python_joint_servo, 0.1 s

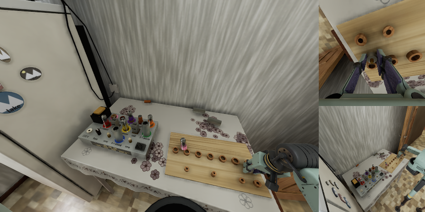R joints 105 81 -80 123 -99 89 -156, 576 -298 33, 26 -4 -97, 14 99 0, 26. Torso joints 572. Base. Head 20 38. Camera 237 30 565, 74 27 -62, 34 -94 0
arm.servo_j([1.839, 1.413, -1.400, 2.141, -1.723, 1.557, -2.728])
arm.gripper.move(0.026)
torso.move(0.572)
base.move(0.000, 0.000, 0.000)
head.move(0.350, 0.663)

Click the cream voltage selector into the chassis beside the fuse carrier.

arm.servo_j([1.837, 1.420, -1.389, 2.140, -1.712, 1.562, -2.726])
arm.gripper.move(0.020)
